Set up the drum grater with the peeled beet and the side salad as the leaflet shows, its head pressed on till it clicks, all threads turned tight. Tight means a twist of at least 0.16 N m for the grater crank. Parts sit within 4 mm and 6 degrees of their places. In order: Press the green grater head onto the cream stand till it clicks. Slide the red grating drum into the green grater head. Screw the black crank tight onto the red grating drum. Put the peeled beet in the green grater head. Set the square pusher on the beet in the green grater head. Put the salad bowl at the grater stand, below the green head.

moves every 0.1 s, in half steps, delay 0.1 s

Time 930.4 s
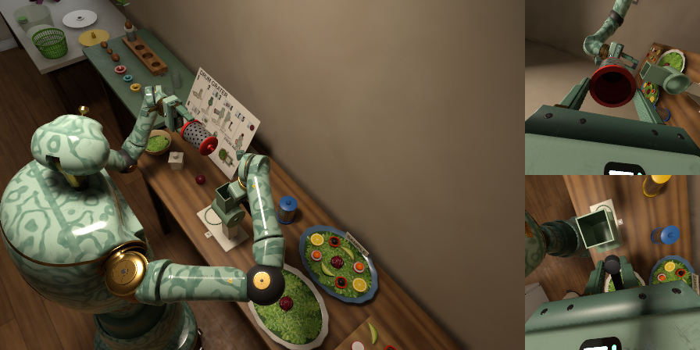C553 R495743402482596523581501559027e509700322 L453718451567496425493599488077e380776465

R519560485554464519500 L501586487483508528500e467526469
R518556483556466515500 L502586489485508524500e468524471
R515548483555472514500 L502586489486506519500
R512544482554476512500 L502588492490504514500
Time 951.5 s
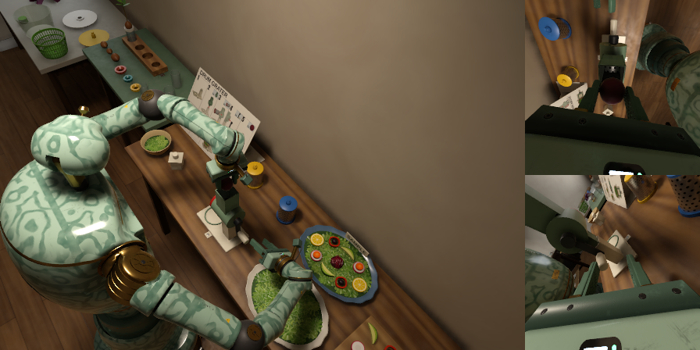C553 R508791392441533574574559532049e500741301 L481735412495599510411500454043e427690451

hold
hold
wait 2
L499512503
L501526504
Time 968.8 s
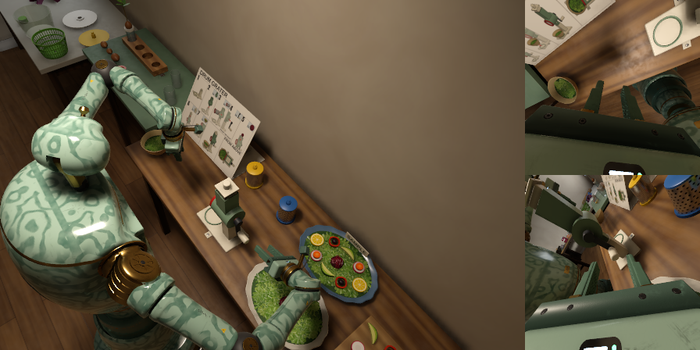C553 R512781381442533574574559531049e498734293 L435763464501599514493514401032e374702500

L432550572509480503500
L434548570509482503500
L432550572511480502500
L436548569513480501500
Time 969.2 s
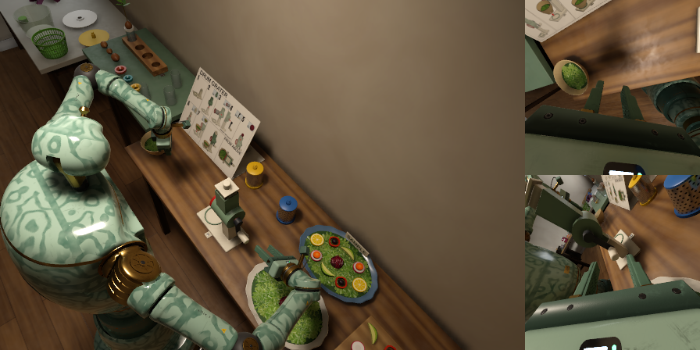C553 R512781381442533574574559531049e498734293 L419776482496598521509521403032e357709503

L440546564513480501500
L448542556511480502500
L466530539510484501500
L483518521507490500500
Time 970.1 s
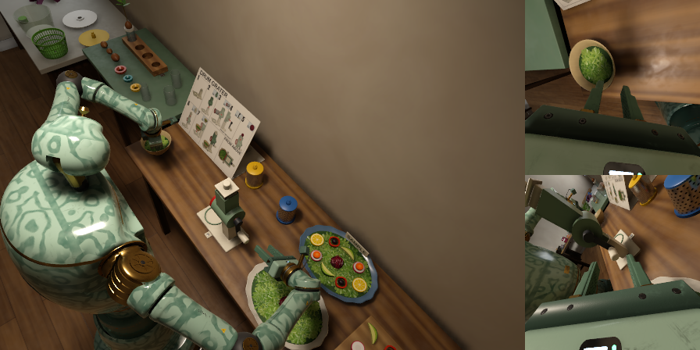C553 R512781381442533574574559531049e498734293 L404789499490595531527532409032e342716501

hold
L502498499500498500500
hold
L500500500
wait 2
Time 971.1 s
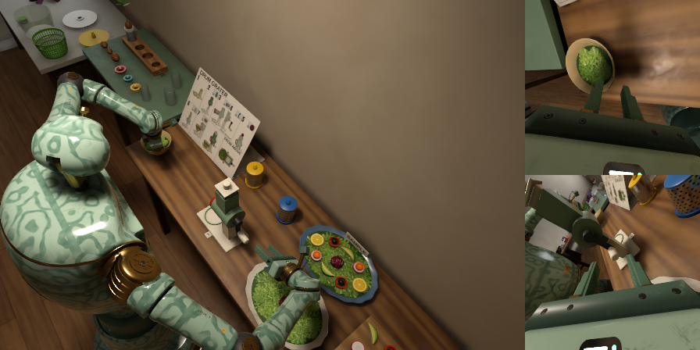C553 R512781381442533574574559531049e498734293 L403794500490595531528532410032e342717501

L489556517
L493546514502500499500
L495532511
L496518505
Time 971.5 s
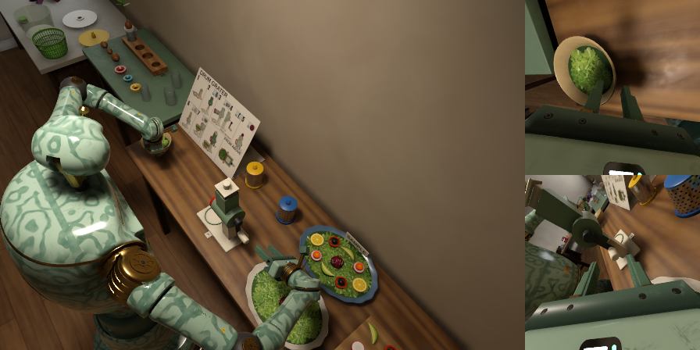C553 R512781381442533574574559531049e498734293 L401806504490595531528533410032e342722501

L498506501
hold
hold
L500500500500500500468
hold
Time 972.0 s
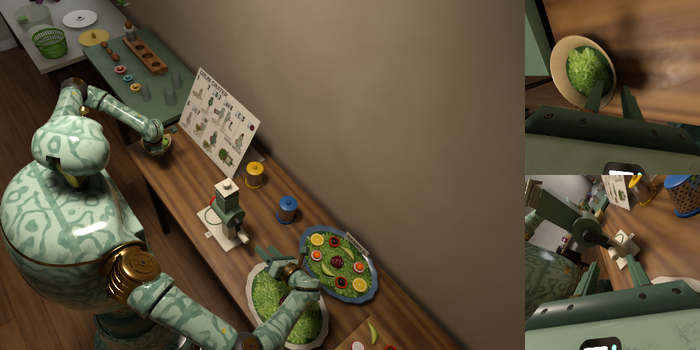C553 R512781381442533574574559531049e498734293 L401808504490595531528533410032e343723501

hold
hold
hold
hold
L499486498
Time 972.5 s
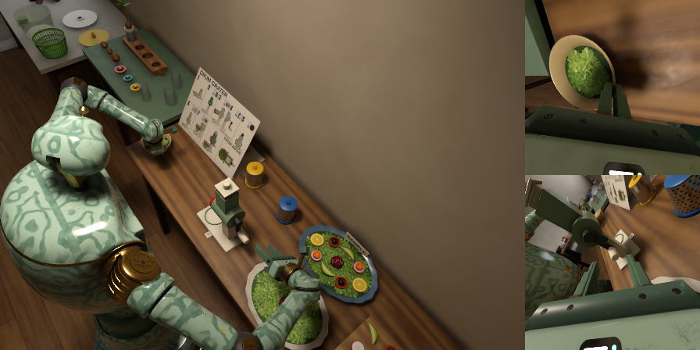C553 R512781381442533574574559531049e498734293 L401808504490595531528533410005e343723501

L501472494500502500500
L505444489500506500500
L511420481502516499500
L530430458502538499500
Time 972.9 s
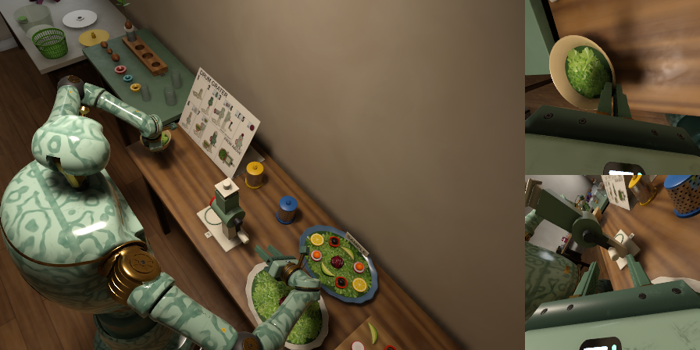C553 R512781381442533574574559531049e498734293 L402799503491595531525532409005e341721501

L550456435501558502500
L565476418501566502500
L573486408500566500500e576500509
L577494403502564499500e593504505
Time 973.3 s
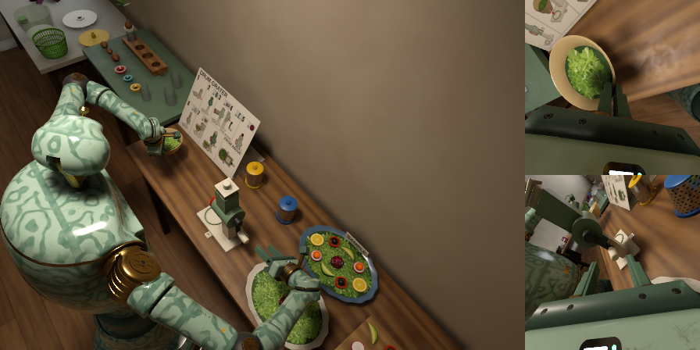C553 R512781381442533574574559531049e498734293 L413790488505595532485532407005e346719502

L576500401502562499500e597510500
L576504401500562500500e599514494
L576506401500562500500
L576508401499562498500
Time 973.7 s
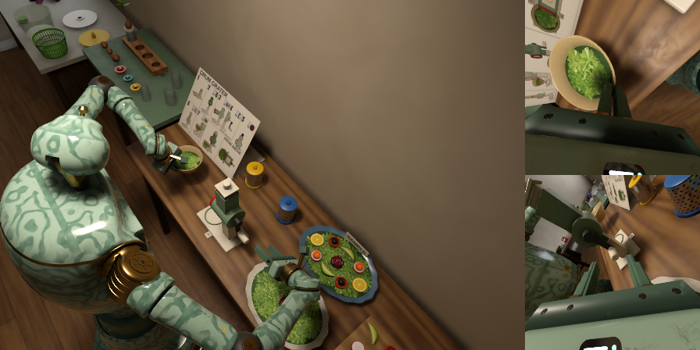C553 R512781381442533574574559531049e498734293 L430791466519595526443532424005e367720502

L575512400499562498500
L574516398501562497500
L570516400501564497500
L557518409499560498500
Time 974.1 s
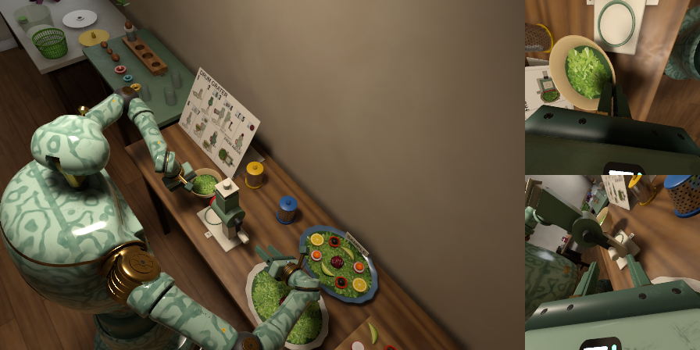C553 R512781381442533574574559531049e498734293 L446794444529595515415532459005e387726496

L539520426499550498500
L518516452501528497500
L502510477501508497500
L497504492
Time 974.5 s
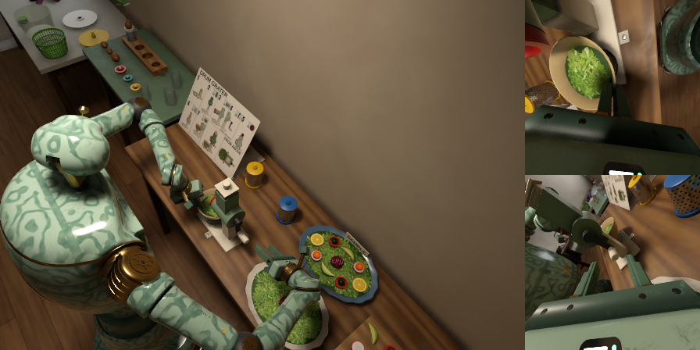C553 R512781381442533574574559531049e498734293 L453798430532595506406532486005e398731489

hold
hold
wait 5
L499508498501500497500
L498516497499500496500
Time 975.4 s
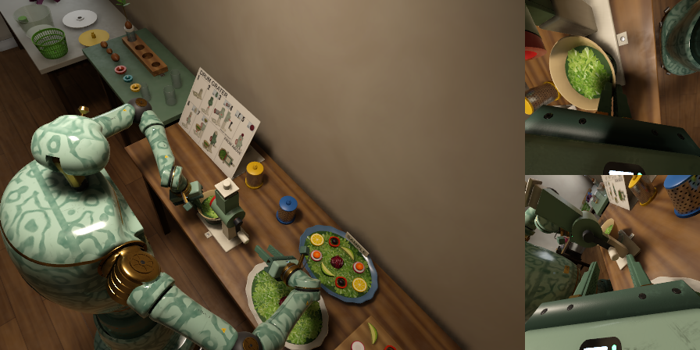C553 R512781381442533574574559531049e498734293 L453799430532595505406533486006e399732489

L498520497
L499518498
L499516498
L499512498500500500515
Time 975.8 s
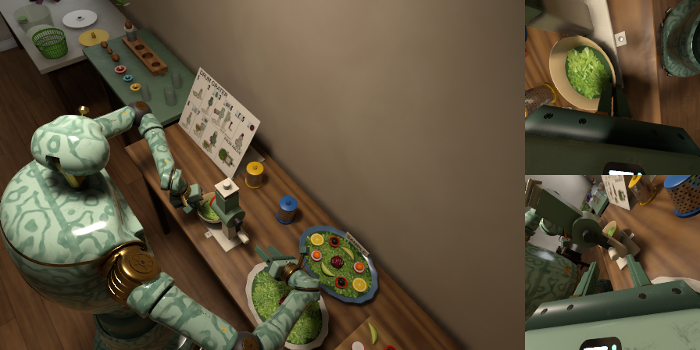C553 R512781381442533574574559531049e498734293 L452803429533594505407534486005e398735488

L500506500
hold
hold
hold
hold
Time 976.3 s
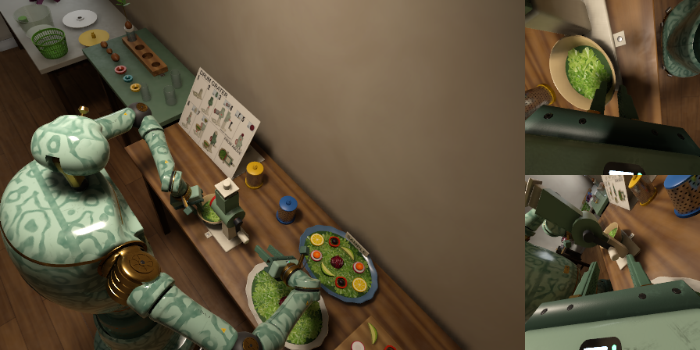C553 R512781381442533574574559531049e498734293 L452805429533594505407534486020e398737488

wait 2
R504498495 L496492498
R511498491 L493484497
R518496483500498500500 L489468498
R524496479500496500500 L485452503500500500530
R526496478500496500500 L482446527500494500500
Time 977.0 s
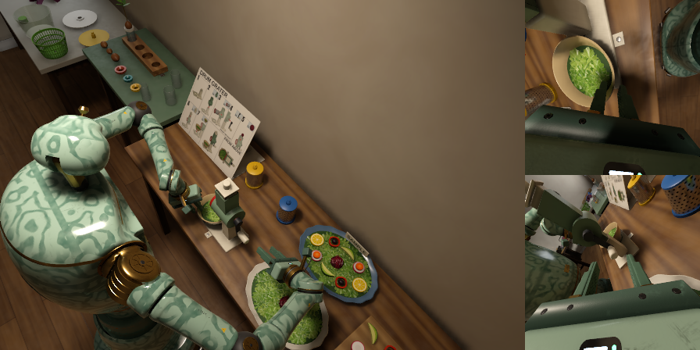C553 R514781379442533574574559532049e498734293 L451801429533594505407534486020e398734489

R521496481500496500500 L481448551500488500500
R514498488 L482454560500490500500
R507498493 L485460556500494500500
R504498495 L488470539
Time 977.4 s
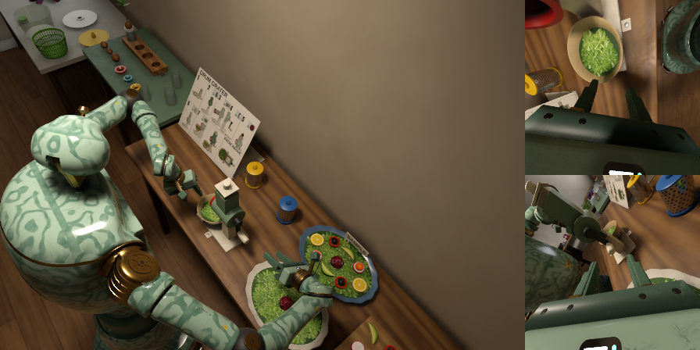C553 R519780375440533573573559534049e499734295 L447790438533594507408534480050e390726495

L491480523
hold
L499498503
hold
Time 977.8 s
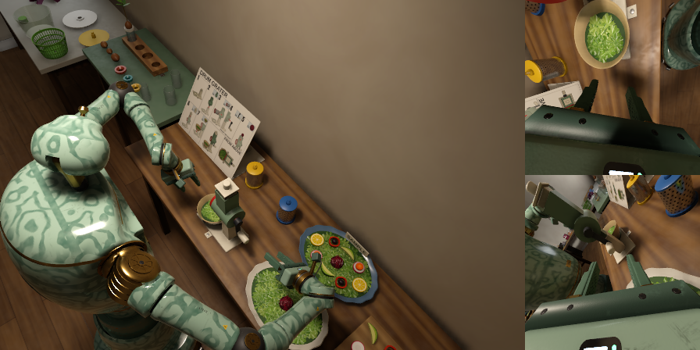C553 R520780374440533573573559534049e499734295 L445786444533594507408534479050e384722498

hold
hold
hold
hold
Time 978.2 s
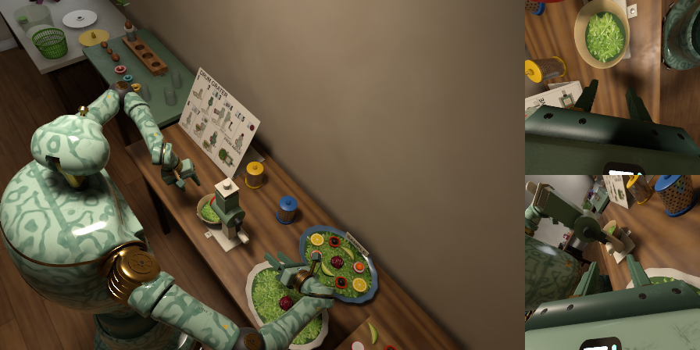C553 R520780374440533573573559533049e499734295 L446786444533594507408534479050e384722498

hold
hold
hold
hold
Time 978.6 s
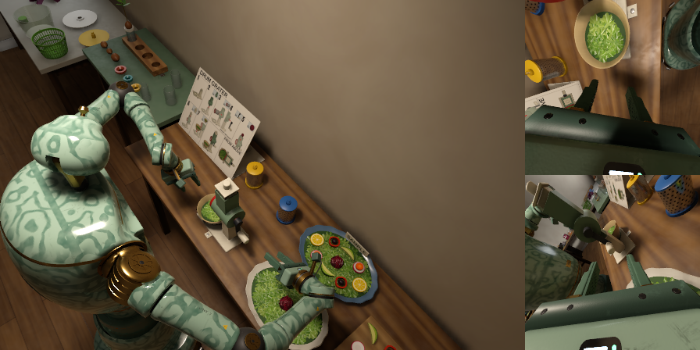C553 R520780374440533573573559533049e499734295 L446786444533594507408534479050e384722498

done
